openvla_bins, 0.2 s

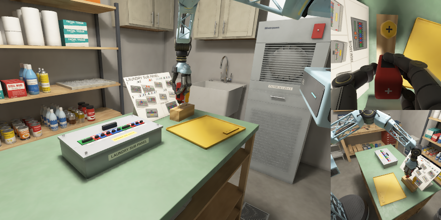R 92 -116 1159, -2 95 31, 79 20 -58, 35, tips 0 -28 175, 30 2 175, 0 30 178, -30 -2 174. Camera 424, 1 -95 -31

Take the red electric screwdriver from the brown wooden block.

128 106 121 128 128 128 34 128 128 128 128 128 128 128 126 127 128 128 128
